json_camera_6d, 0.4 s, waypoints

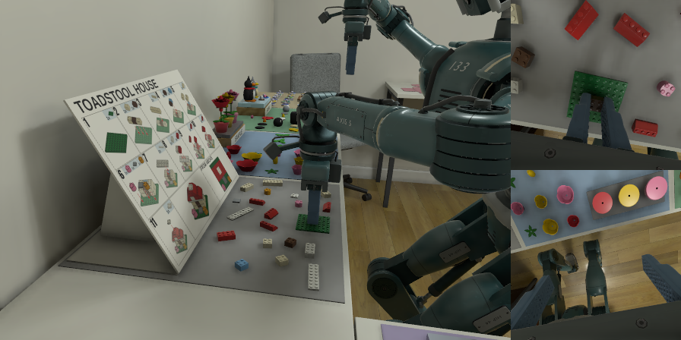R 265 -286 1087, -1 94 35, 20 -34 92, 110. L 113 88 756, -1 94 35, 20 -34 92, 15. Base. Camera 363, 1 -94 -35
{"right": {"position": [0.265, -0.286, 1.087], "rotation": [-0.980, -0.081, 0.183, 0.199, -0.337, 0.920], "gripper": 0.110}, "left": {"position": [0.113, 0.088, 0.756], "rotation": [-0.980, -0.073, 0.184, 0.198, -0.338, 0.920], "gripper": 0.015}, "base": [0.000, 0.000, 0.000]}

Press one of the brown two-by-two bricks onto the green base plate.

{"right": {"position": [0.265, -0.286, 1.087], "rotation": [-0.980, -0.081, 0.183, 0.199, -0.337, 0.920], "gripper": 0.110}, "left": {"position": [0.114, 0.099, 0.761], "rotation": [-0.980, -0.073, 0.184, 0.198, -0.339, 0.920], "gripper": 0.000}, "base": [0.000, 0.000, 0.000]}
